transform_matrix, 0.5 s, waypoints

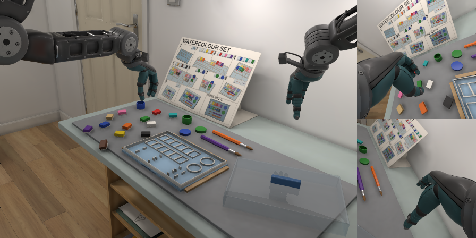R 286 -309 179, -1 0 -100, 99 14 -1, 96, tips 15 -12 123, 21 106 124, 4 106 125, -13 107 122. L 326 166 139, 0 0 -100, -98 18 0, 36, tips 15 -21 124, 23 -72 126, 6 -73 125, -10 -40 67. Base. Camera -618 -257 507, 87 28 -41, 32 -95 3
right matrix: -0.137 0.991 -0.006 0.286 0.991 0.137 -0.003 -0.309 -0.002 -0.007 -1.000 0.179; gripper: 0.096; thumb: 0.015 -0.012 0.123; index: 0.021 0.106 0.124; middle: 0.004 0.106 0.125; ring: -0.013 0.107 0.122
left matrix: -0.175 -0.985 -0.002 0.326 -0.985 0.175 0.003 0.166 -0.003 0.002 -1.000 0.139; gripper: 0.036; thumb: 0.015 -0.021 0.124; index: 0.023 -0.072 0.126; middle: 0.006 -0.073 0.125; ring: -0.010 -0.040 0.067
base: 0.000 0.000 0.000

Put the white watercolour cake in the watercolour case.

right matrix: -0.137 0.991 -0.006 0.286 0.991 0.137 -0.003 -0.309 -0.002 -0.006 -1.000 0.180
left matrix: -0.622 -0.783 -0.005 0.350 -0.783 0.623 -0.004 0.159 0.006 0.001 -1.000 0.100; thumb: 0.015 -0.021 0.125; index: 0.024 -0.072 0.125; middle: 0.006 -0.074 0.125; ring: -0.010 -0.041 0.066
